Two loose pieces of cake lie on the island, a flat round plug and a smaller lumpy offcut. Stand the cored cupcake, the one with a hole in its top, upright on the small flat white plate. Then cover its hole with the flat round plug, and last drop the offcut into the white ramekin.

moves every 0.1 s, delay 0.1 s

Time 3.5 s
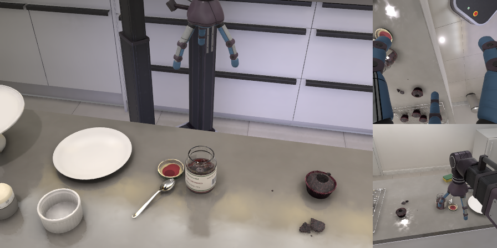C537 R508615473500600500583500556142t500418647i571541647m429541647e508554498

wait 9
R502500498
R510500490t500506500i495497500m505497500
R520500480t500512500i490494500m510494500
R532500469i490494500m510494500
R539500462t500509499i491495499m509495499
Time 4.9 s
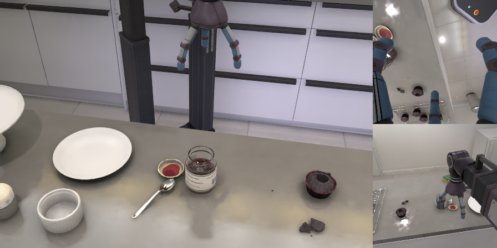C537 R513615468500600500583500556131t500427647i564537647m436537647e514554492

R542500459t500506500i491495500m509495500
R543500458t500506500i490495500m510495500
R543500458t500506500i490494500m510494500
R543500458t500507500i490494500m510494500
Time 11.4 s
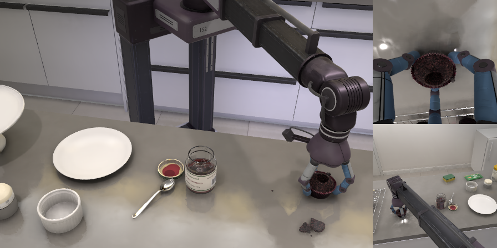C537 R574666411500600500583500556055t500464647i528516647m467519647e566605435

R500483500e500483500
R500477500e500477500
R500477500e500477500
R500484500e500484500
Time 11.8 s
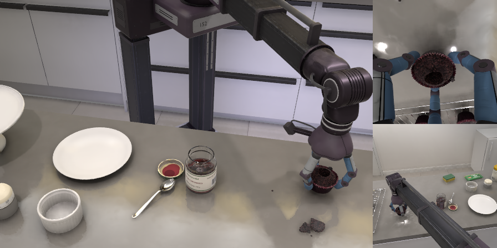C537 R574659411500600500583500556055t500464647i528516647m467519647e566598435

hold
hold
hold
hold
hold
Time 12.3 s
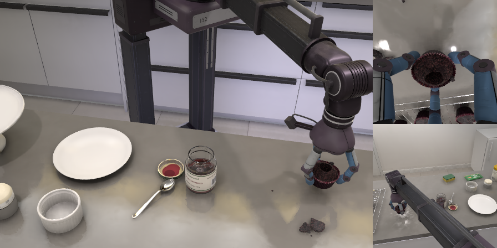C537 R574657411500600500583500556055t500464647i528516647m467519647e566596435

R490500511
R480500524500501500500
R467500537500502500500
R461499543500502500500
R456500544500502500500
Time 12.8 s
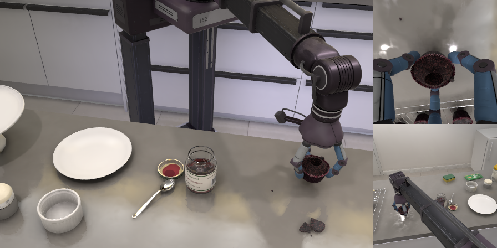C537 R566657420500600500584500555055t500464647i528516647m467519647e557596446

R454500543500502500500
R452500541500502500500
R450500538500502500500
R448500536501502501500
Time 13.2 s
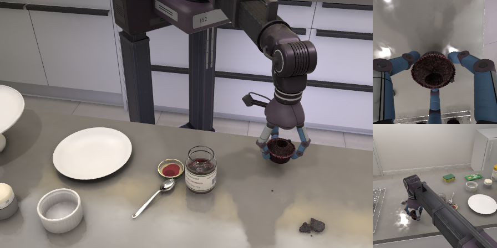C537 R548657435500600500585500553055t500464647i528516647m467519647e540596462

R446500533501502501500
R444500530500502501500
R443500526500502500500
R441500522500502500500
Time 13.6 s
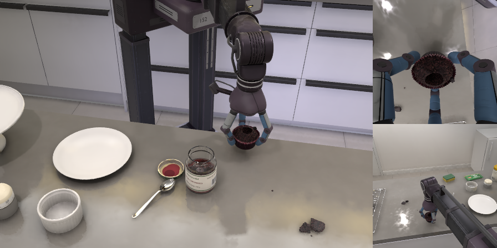C537 R528657447500600500586500550055t500464647i528516647m467519647e523596473

R440500519500502500500
R438500515500502501500
R438500511500502501500
R437500506500502501500
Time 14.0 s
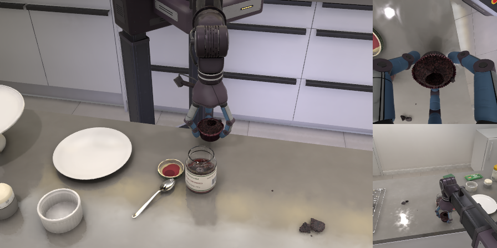C537 R505657453500600500588500548055t500464647i528516647m467519647e504596479

R437500502500502500500
R437500498500503500500
R437500495
R437500491500502501500
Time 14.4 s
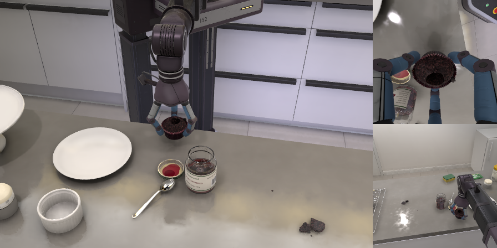C537 R482657453501600500589500545055t500464647i528516647m467519647e484596478

R438500488500502501500
R439500485500502501500
R440500482500502501500
R440500479500502500500
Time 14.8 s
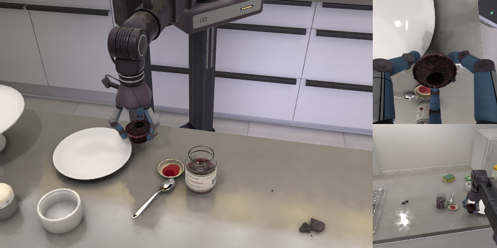C537 R459657448500600500590500543055t500464647i528516647m467519647e464596471

R442500478500502500500
R452500480500502500500
R464500484
R480500491500501501500
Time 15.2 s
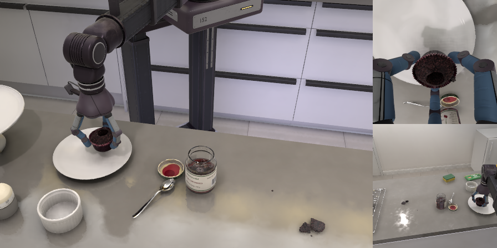C537 R439657440501600500591499541055t500464647i528516647m467519647e448596462

hold
hold
hold
hold
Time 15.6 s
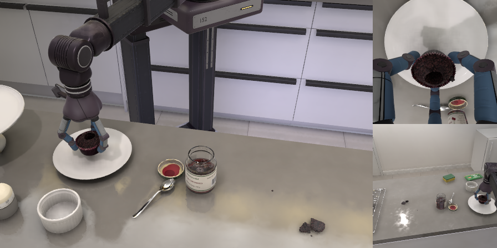C537 R436657439500600500591500540055t500464647i528516647m467519647e446596462

hold
R501505500e500505499
R500512500e500513499
R500519500e500519499
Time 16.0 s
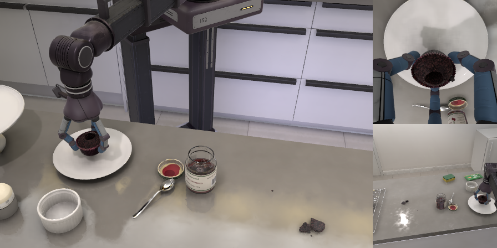C537 R436659439500600500591500540055t500464647i528516647m467519647e446598462

R500520500e500520499
R500514500e500514499
hold
hold
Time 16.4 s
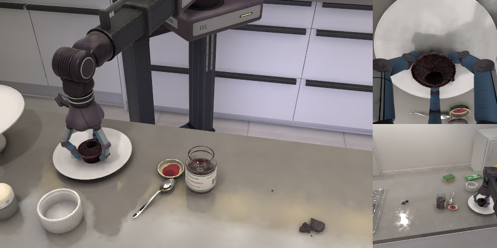C537 R436665439500600500591500540055t500464647i528516647m467519647e446603462

hold
Rt500487500i511506500m489506500
hold
hold
hold
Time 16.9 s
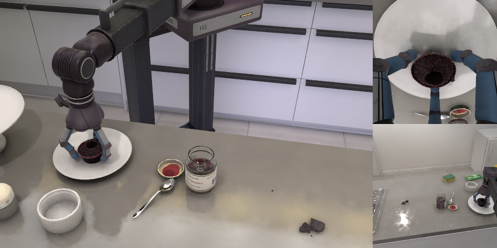C537 R436665439500600500591500540075t500453647i536521647m459524647e446603462

hold
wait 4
R500498500
R500491500e500491499
R500482500e500483499
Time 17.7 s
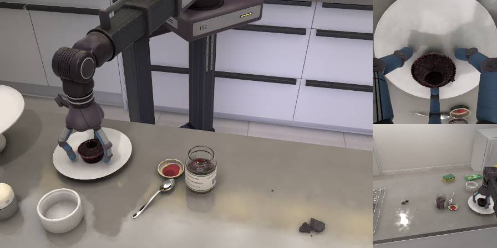C537 R436664439500600500591500540080t500451647i539522647m456525647e446602462

R500474500e500476499
R500470500e500474499
R500471500e500474499
R500476500e500476499
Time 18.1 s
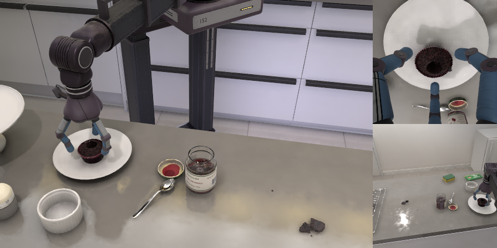C537 R436655439500600500591500540080t500451647i539522647m456525647e446593462

R500485500e500485499
hold
hold
hold
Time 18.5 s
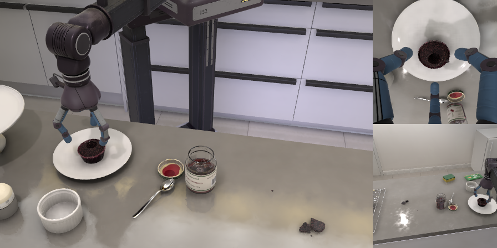C537 R436650439500600500591500540080t500451647i539522647m456525647e446589461

hold
R508500487500503500500t500502500i498499499m501499500
R516500473500506500500t500507497i493497492m506496499
R525500457500509500500t500512491i489494486m510494493
R530500450500511500500t500512489i490495487m510494492
